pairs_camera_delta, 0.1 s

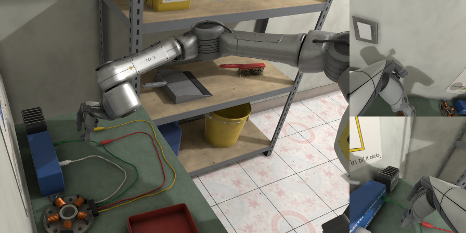R -285 53 1012, -45 79 43, -44 -61 66, 11, tips 16 31 122, 18 71 124, 7 46 78, -11 44 68. L 18 227 404, -53 11 84, 76 -38 53, 104, tips 9 10 133, 25 -112 135, 6 -113 135, -11 -113 131. Camera 768, 10 -77 -63

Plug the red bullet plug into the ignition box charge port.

R: position x=+40 y=+0 z=+20 rotation rx=-0.5 ry=-1.4 rz=-0.8 grip=+1 thumb thumb_x=+0 thumb_y=+0 thumb_z=+1 index index_x=+0 index_y=+0 index_z=+0 middle middle_x=-1 middle_y=+1 middle_z=+2 ring ring_x=+0 ring_y=-1 ring_z=+3 | L: position x=+0 y=+0 z=+0 rotation rx=-0.1 ry=+0.0 rz=-0.1
